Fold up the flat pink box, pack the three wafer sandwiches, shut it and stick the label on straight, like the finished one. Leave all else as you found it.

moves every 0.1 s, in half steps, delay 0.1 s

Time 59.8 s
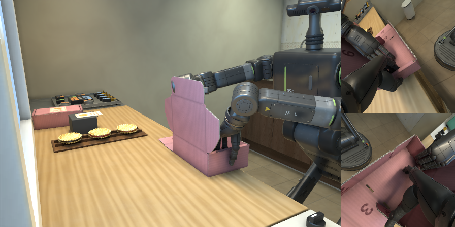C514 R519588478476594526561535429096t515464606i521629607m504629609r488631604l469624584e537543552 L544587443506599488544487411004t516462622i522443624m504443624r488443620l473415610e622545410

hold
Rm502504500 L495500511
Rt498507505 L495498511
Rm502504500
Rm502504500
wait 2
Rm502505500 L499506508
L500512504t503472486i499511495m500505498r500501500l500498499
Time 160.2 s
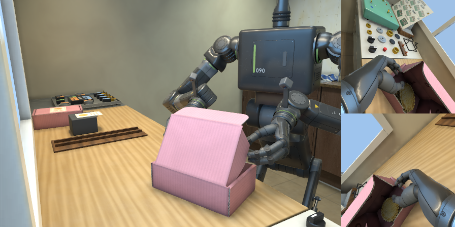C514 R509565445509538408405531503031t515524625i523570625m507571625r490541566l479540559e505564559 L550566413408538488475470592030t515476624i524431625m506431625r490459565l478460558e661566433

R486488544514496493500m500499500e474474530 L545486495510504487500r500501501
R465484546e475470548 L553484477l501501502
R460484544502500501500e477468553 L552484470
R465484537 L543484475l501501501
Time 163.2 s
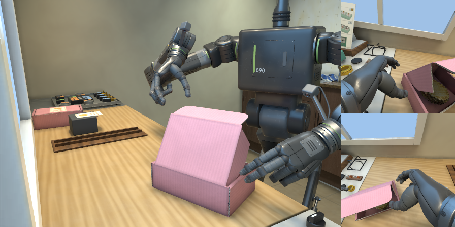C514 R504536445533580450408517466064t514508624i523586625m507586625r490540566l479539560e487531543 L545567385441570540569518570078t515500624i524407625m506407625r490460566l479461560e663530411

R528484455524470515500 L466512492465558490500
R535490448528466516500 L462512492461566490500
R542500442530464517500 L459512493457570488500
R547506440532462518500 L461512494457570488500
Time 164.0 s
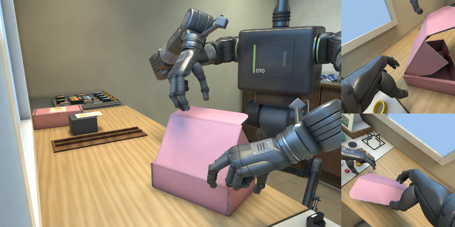C514 R518536426527596495426518436064t514508624i523586625m507586625r490540566l479539560e497517513 L534573382483593532597521491078t515500624i524407625m506407625r490460566l479461560e620528415

R519502480510488507500 L489506504486518496500
R518502479510486507500 L487506505486518496500
R523504471514482508500 L486512512491514496500e416462538
R533506460519476510500 L483522525494510498500e451490527
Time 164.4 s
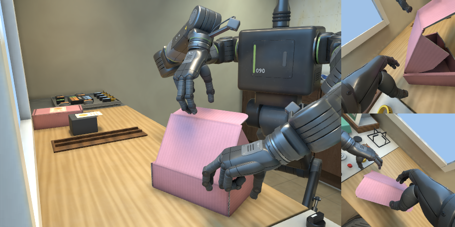C514 R521537422523597506432520430064t514508624i523586625m507586625r490540566l479539560e501514506 L531575383489596527596518477078t515500624i524407625m506407625r490460566l479461560e606522420

R536506457520474513500 L484526528
R529504469515482511500 L491520520
R515500485507492505500 L499508513
R503498499502498501500
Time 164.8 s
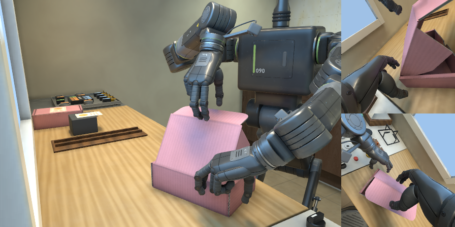C514 R527539416515597519440524424064t514508624i523586625m507586625r490540566l479539560e510510497 L529580386490596526595517475078t515500624i524407625m506407625r490460566l479461560e606525421

hold
hold
hold
hold
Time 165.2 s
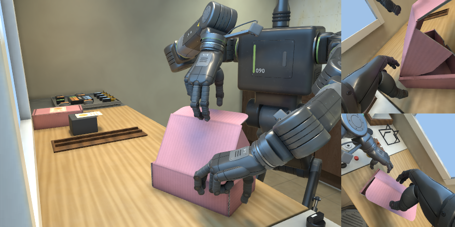C514 R526539416515597519440525424064t514508624i523586625m507586625r490540566l479539560e510509497 L528580386490596526595517475078t515500624i524407625m506407625r490460566l479461560e606525421

hold
hold
R500496504
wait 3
R505520509 L504496506
R511538515e488520512 L508498512
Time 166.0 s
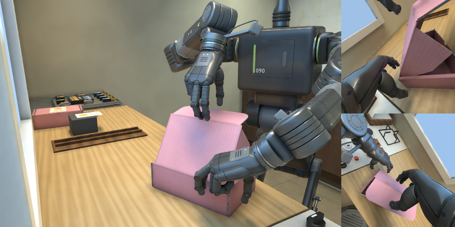C514 R526539416515597519440525424064t514508624i523586625m507586625r490540566l479539560e510510498 L528580386490596526595517476078t515500624i524407625m506407625r490460566l479461560e607526421

R517546522e487528516 L509498515
R518534525 L510498513
R521532528497500501500t501499500 L505496509
R520534530496500505500
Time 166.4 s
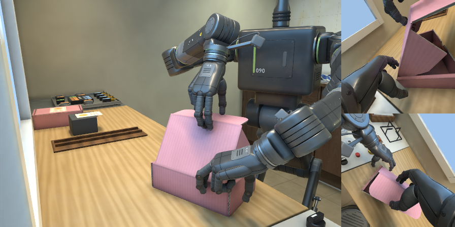C514 R529547420515597519440524424064t514508624i523587625m507587625r490540566l479539560e507515501 L530580388490596526596517475078t515500624i524407625m506407625r490460566l479461560e613528418

R519534528493500506500
R517536522490500509500 L500496504
R508536512487500510500
R501540503485500511500
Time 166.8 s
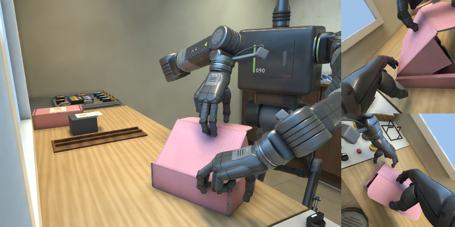C514 R533554424510599513439516423065t515507624i523587625m507587625r490540566l479539560e505521504 L530580388490596526595517476078t515500624i523407625m506407625r490460566l479461560e614529418

R491536492487500510500
R484532482m499500501
R476526475497500503500t500503501
R473526471t500505501
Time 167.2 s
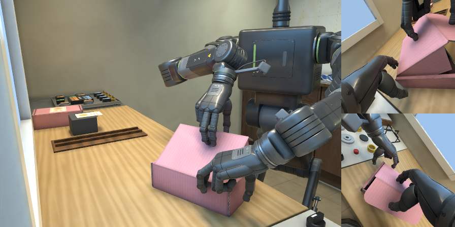C514 R531560421505600506438508422070t515502624i523587625m506587625r490540566l479539560e505525505 L530580388490596526596517476079t515500624i523406625m506407625r490460566l479461560e613529418

R476528475494502504500 Li501501500
R482528481490502509500t500514501i500496500m501497500r500500499l500500499
R495528496480500517500r500500498l500501498e492518514
R506526511470500524500t502515500r500500497e485524526 Li502501501
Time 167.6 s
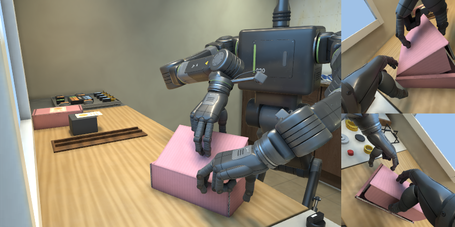C514 R527565417501600501438501422070t514500624i523585625m506586626r490540566l479539559e505527506 L530580388490596526596517476079t515500624i523406625m506407625r490460566l479461560e613529418

R516522524465500526500t501512500m500497499l501501498
R521514528468500523500t501508500m500498499l500500499
R516510524490500509500t500499500m500499500r500500501l500499500
R512506518509500493500t500497500i500498500m500498501l500500501 L501496503i502501500
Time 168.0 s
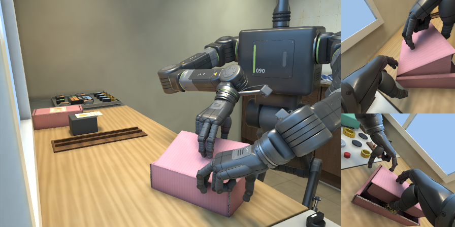C514 R530569420485597481440475424063t514507624i523584625m507585625r490540563l479540557e502532511 L530580388489596526596517476078t515500624i523407626m506407625r490460566l479461560e614529418

R506506511523500482500t500497500i500498500m500498501l500500501 L499486497
R507508509529500478500t500498500i500499500m500499500 L498474490
R507510509530500476500t500497500i500501500m500499500 L496466485i500500499
R507508509527500477500t500494500i500505500m500502500 L496468485i499499500e434450528
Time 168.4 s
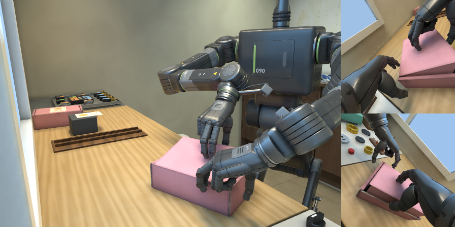C514 R531570422496600495438493422069t514503624i524584625m507589626r490540564l478540558e504531509 L529577386490596526595517476078t515500624i525408626m506407625r490460566l479461560e609525419

R505510509524500480500t500492500i500513500m499508500r500500501l500500501 L499476493i499499500e443460528
R504506506522500483500t501496500i500511500m499507500
R502484505t501500500i500506500m499506500
R501464503503502497500r500500501e497476492
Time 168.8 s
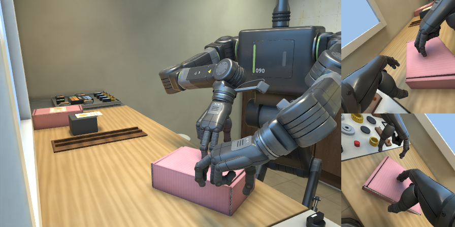C514 R533572424508599510439513422085t514496624i524596625m507596625r490540565l478540559e505530507 L529574384490596526595517475078t515500624i524407626m506407625r490460566l479461560e602520422

R499462502497500501500m500501500 Le500500500
R501476503497500501500m500498500 L502498505
R499488502m500497500l501499501
hold
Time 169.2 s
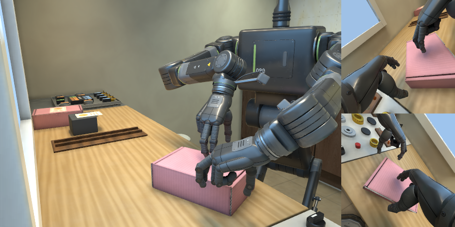C514 R533566424508599510438512422084t515498624i524596626m506598625r490540566l478540559e504527507 L529574384490596526595517476078t515500624i524407626m506407625r490460566l479461560e602520423

hold
hold
hold
hold
R475498539496502505500t500507500i500495500m500495500 L502492505499500497500t500495500i500504500m500505500e522510490
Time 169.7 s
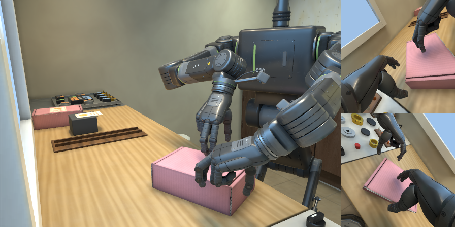C514 R533566424508599510438512422083t515498624i524596626m506596625r490540566l479539560e504527507 L529574384490596526595517476078t515500624i524407626m506407625r490460566l479461560e602520423

R449498574494506508500t500512500i500490500m500489500 L502490510495500496500e541520474
R430500598492508509500t500513500i500489500m500488500 L503490512493500495500t500495500i500504500m500505500
R433498595492508509500t500512500i500489500m500488500 L503486514493502495500t500495500i500504500m500504500
R432500597492508509500t500511500i500489500m500488500 L504488511495500496500i500504500
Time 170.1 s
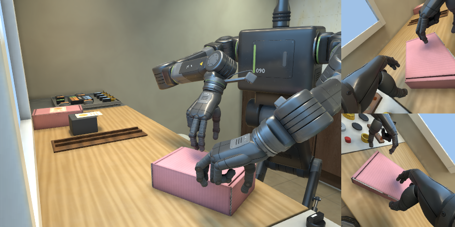C514 R522566437503600505435505424060t515510624i524585626m506585625r490540566l479539560e494528523 L529572385492597523596513475069t515495624i524411626m506412625r490460566l479461560e610523418

R431500595493508510500t500510500i500489500m500488500 L504488511495500496500t500492500m500504499
R432498593493508510500t500509500i500488500m500488500e461492607 L505490509495500496500t500499500m500501500
R434498594493506510500t500509500i500494500m500495500 L504490511493502495500
R434498594491506511500t500502500i500494500m500495500 L502490510493502495500
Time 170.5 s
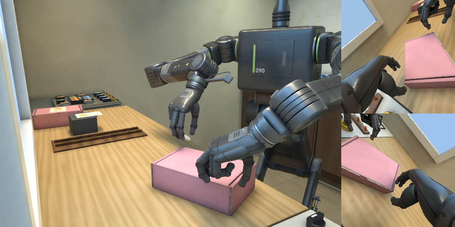C514 R508566456496600499431497428034t515522624i524571626m506570626r490540566l479539560e486528544 L529571386496598520596509474060t515490624i524414626m506415625r490460566l479461560e614523416

R434500594491508511500t500503500 L502488510493500495500
R434500594493508510500t500502499i500497499m500497499 L502488510495500496500
R434500594493508510500t501511498i499494499m500494498r500500498l500501498e501474620 L505488509495500496500
R435500592493508510500t500501500i500499500m500499500r499500500l500501500e508466623 L503490508495502496500
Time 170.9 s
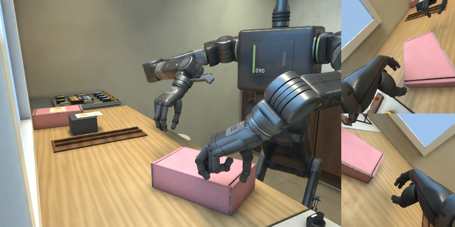C514 R495566474488599494428487432025t515526624i524567625m506566625r490540566l479539560e484525569 L530569388499599516596505473062t515491624i524414626m506415625r490460566l479461560e616522415

R435500592492508509500t500505499i500497499m500498499r500500499l500500499 L503490508493502495500
R435498592492506509500t499496501i501503500m500503501r500500501l500500501 L502488510493500495500
R433500595491508511500 L505490509493500495500
R435500592493508512500 L506490507495500496500
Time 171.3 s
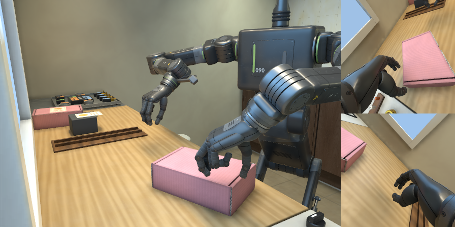C514 R481567492481598489426479436021t515529624i524565625m506565625r490540566l479539559e489517593 L530567389503599511596500473062t515491624i524414626m506415625r490460566l479461560e617521415

R434500594493508512500 L504490506495502496500
R434498594492508509500 L504490506495502496500
R434498594492508509500 L503490508495502496500
R434500594491508511500 L506490507495500496500
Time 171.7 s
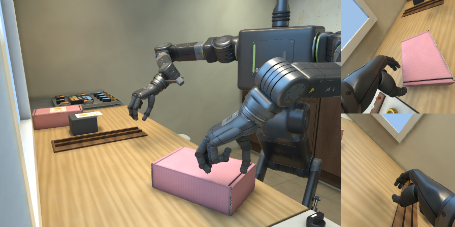C514 R467567510474595484424470442025t515527624i524567625m506566625r490540566l479539560e499506610 L530566391506600508596496472062t515492624i524414626m506415625r490460566l479461560e617520414

R435500592491506511500e551452554 L503488508493500495500
R435500592492508509500e549466547 L504488506493500497500
R432498593491508511500e544468539 L503488508493500497500
R435500592493508512500e539478532 L504492506495500496500
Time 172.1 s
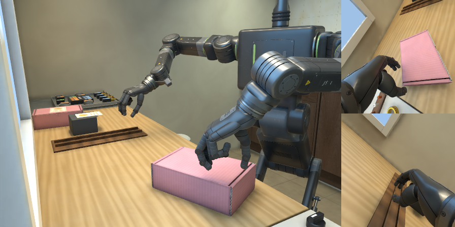C514 R453567528466592480424461448025t515527624i524567625m506566625r490540566l479539560e509498620 L531564392509600503596492472062t515492624i524414626m506415625r490460566l479461560e618518413

R437498592493508512500 L503488508495502496500
R435498590492508509500 L503492508495502496500
R435498592492508509500 L503490508493500495500
R435498592491508511500 L504490506493500495500
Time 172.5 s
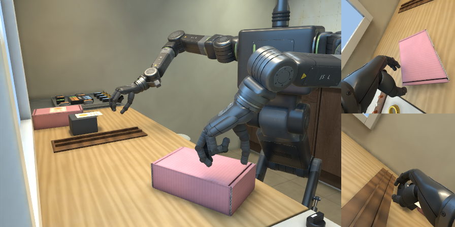C514 R439567547459588477425453455025t515527624i524567625m506566625r490540566l479539560e515497625 L531563393512599500595488471062t515492624i524414626m506415625r490460566l479461560e618517413

R435498592493508512500 L504490506495500496500
R437498586493506510500 L504492506495502496500
R445498577493506510500 L504492506495502496500
R462500553 L503494503
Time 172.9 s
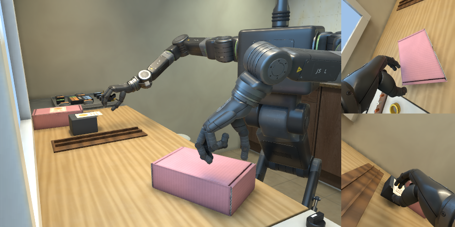C514 R426567564452584475426445461025t515527624i524567625m506566625r490540566l479539560e521505630 L531561394515599496595484472062t515492624i524414626m506415625r490460566l479461560e618515413

R482498527 L504494502
R494496508499502502500
hold
L501500498
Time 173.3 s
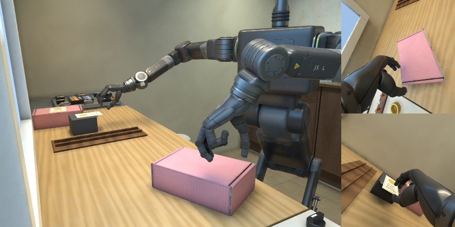C514 R421568570449582474427443463025t515527624i524567625m506566625r490540566l479539560e522509631 L532560395516599495594483471062t515492624i524414626m506415625r490460566l479461560e618515413

hold
hold
hold
R503496497
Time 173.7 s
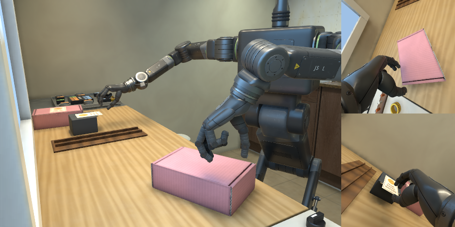C514 R421568570449582474427443464025t515527624i524567625m506566625r490540566l479539560e522509631 L532560395516599495594483471062t515492624i524414626m506415625r490460566l479461560e618515413

R504494495 L505498498
R502494494
hold
hold
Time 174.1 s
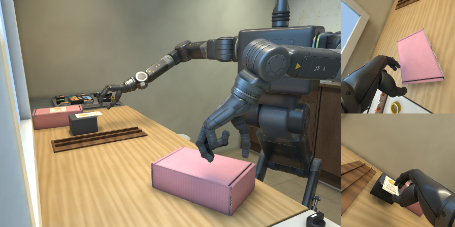C514 R422567569449582474427443463025t515527624i524567625m506566625r490540566l479539560e522508630 L532560395516599495594483471062t515492624i524414626m506415625r490460566l479461560e619515413

hold
R499506502496500509500
R495516502492500518500
R493526497489500521500t500501500m500499500e531614498
R491526490490500519500t500503500
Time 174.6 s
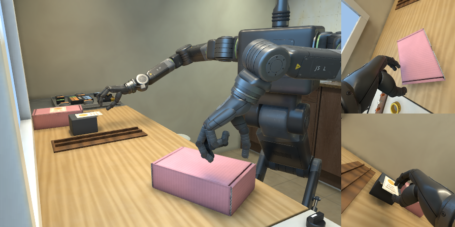C514 R420569570443577471431436466025t515527624i524567625m506566625r490540566l479539560e526522631 L532560395516599495594483471062t515492624i524414626m506415625r490460566l479461560e619515413

R485526485490500519500t500501500e515606474
R477516482494500515500i500499500e494562473
R474508480e472514479
R480498485e472490488
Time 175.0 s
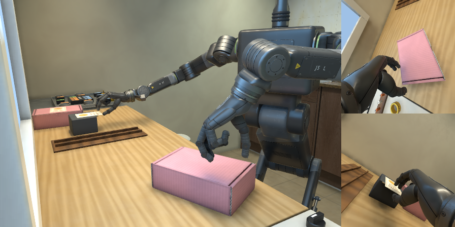C514 R416574567435568467439427470023t515528624i524567625m506566625r490540566l479539560e525535626 L532560395516599495594483471062t515492624i524414626m506415625r490460566l479461560e619515413

R492498494e487496494
hold
Rt500501500m500499500
Rt500504500i500496500m500495500
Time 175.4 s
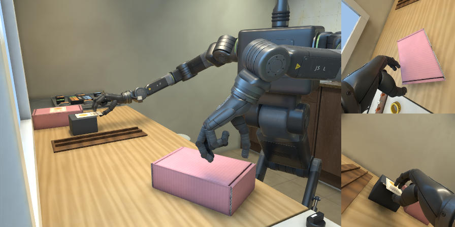C514 R414575565435568467439427470023t515528624i524566625m506566625r490540566l479539560e524535626 L532560395516599495594483471062t515492624i524414626m506415625r490460566l479461560e619515413

hold
Rt500504500i500496500m500495500
Rt500504500i500496500m500495500
Rt500504500i500496500m500495500
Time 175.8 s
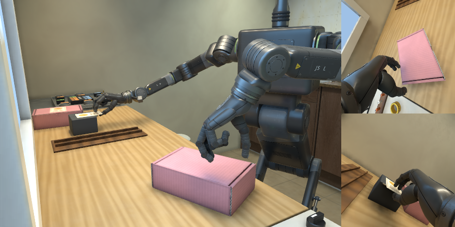C514 R414574565435568467439427470014t515532624i524562625m506560625r490540566l479539560e524534626 L532560395516599495594483471062t515492624i524414626m506415625r490460566l479461560e619515413

Rt500504500i500496500m500495500
Rt500504500i500496500m500495500
Rt500504500i500496500m500495500
Rt500499500i500496500m500500499
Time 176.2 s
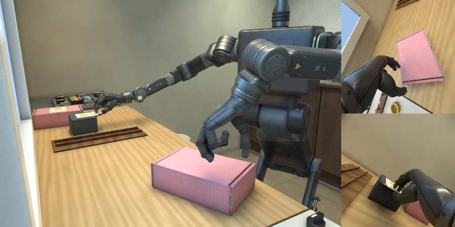C514 R414574565435568467439427470005t515536625i524557625m506555626r490540566l479539560e524534626 L532560395516599495594483471062t515492624i524414626m506415625r490460566l479461560e619515413

Rt500499500i500496500m500500499
Ri500495500
Rt501508498i499499499m500496499
Rt502517495i498496498m500492497r500500497l500500498
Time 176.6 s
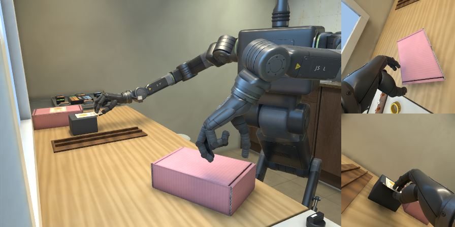C514 R414574565435568467439427470005t515535625i525553626m506555625r490540566l479539560e524534626 L532560395516599495594483471062t515492624i524414626m506415625r490460566l479461560e619515413

Rt502524491i497493496m499490495l501500497
Rt502520492i498491496m499488494r500500497
Rt502517493i498490495m499487493r500500497l501501497
Rt502515494i498490496r500500497
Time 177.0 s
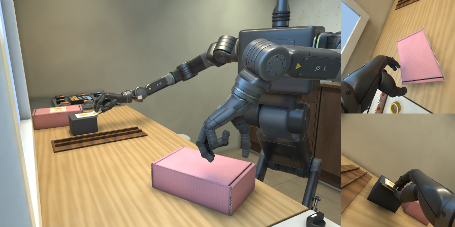C514 R414574565434568467439426470000t515542623i524554625m506554626r490540563l479539557e524534626 L532560395516599495594483471062t515492624i524414626m506415625r490460566l479461560e619515413

Rr500500497l500500498
R503492499r500500497l500500498
R503478499l500500498
R503456499i498491496r500501497l500501498
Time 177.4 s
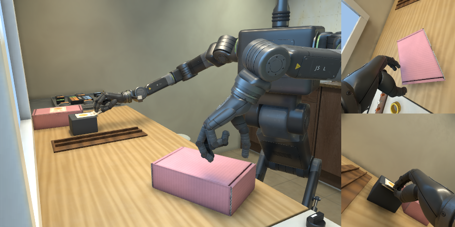C514 R414573565434568467439427470000t515542623i524553625m507553625r490540559l479540554e524534626 L532560395516599495594483471062t515492624i524414626m506415625r490460566l479461560e619515413

R504438500
R506426501
R505422498499500502500r499501499l500501499
R507422499497500507500
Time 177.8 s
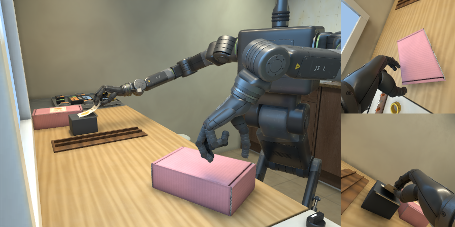C514 R414561566435568467439427470000t515542623i524552624m507552624r490541557l479541552e524524629 L532560395516599495594483471062t515492624i524414626m506415625r490460566l479461560e619515413

R510422502494500513500
R511440505493500512500r500501499l500500499
R508464501494500508500
R504484500
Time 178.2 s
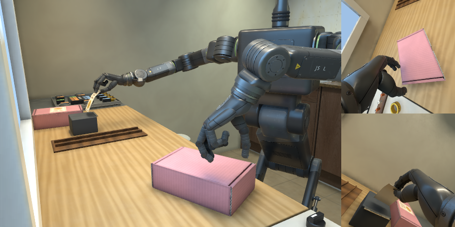C514 R416549566430563465444422472000t515542623i524552624m507552624r490542556l478542551e527524631 L532560395516599495594483471062t515492624i524414626m506415625r490460566l479461560e619515413

hold
hold
hold
hold
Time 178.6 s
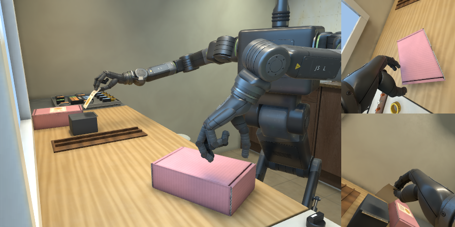C514 R416548566430562464445421473000t515542623i524552624m507552624r490542556l478542551e527524631 L532560395516599495594483471062t515492624i524414626m506415625r490460566l479461560e619515413

R503498499
hold
R503498499
hold
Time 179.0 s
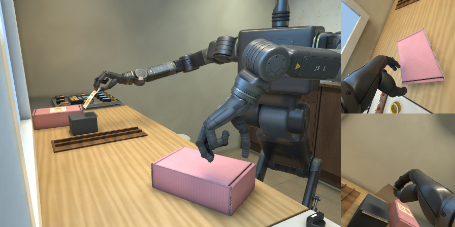C514 R416548566430562465445421473000t515542623i524552624m507552625r490542556l478542551e527524631 L532560395516599495594483471062t515492624i524414626m506415625r490460566l479461560e619515413

hold
R529498462500496500500
R558500425499492502500
R577500402499490502500
R577500402499492502500i498493497m498489494r500501500
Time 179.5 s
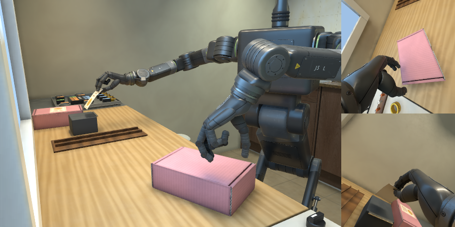C514 R423548557430561462446421471000t515542623i524552624m507552624r490542556l478542551e526519632 L532560395516599495594483471062t515492624i524414626m506415625r490460566l479461560e619515413

R574500403499492502500
R572500403499490502500 L500498500
R574500403499490502500
R574500403500490500500
